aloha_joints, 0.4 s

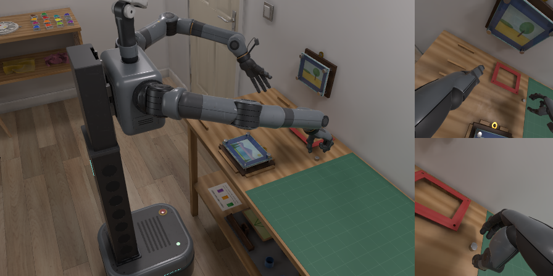R joints 77 61 -98 57 -90 33 -149, 723 -345 865, 0 0 -100, 98 -19 0, 45, tips 17 16 124, 26 77 124, 6 77 125, -13 40 66. L joints 83 55 -82 82 -72 46 -84, 627 -20 1029, -8 -86 -50, -65 -33 68, 27, tips 58 -103 74, 33 -140 101, 6 -153 101, -22 -144 97. Torso joints 643. Base. Camera -223 -1243 1867, 34 71 -61, 91 -43 0
[1.451, 0.965, -1.429, 1.437, -1.265, 0.809, -1.463, 0.28, 0.058, -0.103, 0.074, 0.033, -0.140, 0.101, 0.006, -0.153, 0.101, -0.022, -0.144, 0.097, 1.337, 1.066, -1.706, 0.989, -1.574, 0.583, -2.608, 0.47, 0.017, 0.016, 0.124, 0.026, 0.077, 0.124, 0.006, 0.077, 0.125, -0.013, 0.040, 0.066, 0.643, 0.000, 0.000, 0.000]

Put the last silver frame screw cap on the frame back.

[1.451, 0.965, -1.429, 1.437, -1.264, 0.809, -1.464, 0.27, 0.058, -0.103, 0.074, 0.034, -0.142, 0.097, 0.006, -0.152, 0.102, -0.022, -0.144, 0.097, 1.284, 1.007, -1.683, 0.888, -1.532, 0.551, -2.670, 0.47, 0.017, 0.016, 0.124, 0.026, 0.077, 0.124, 0.006, 0.077, 0.124, -0.013, 0.040, 0.066, 0.643, 0.000, 0.000, 0.000]
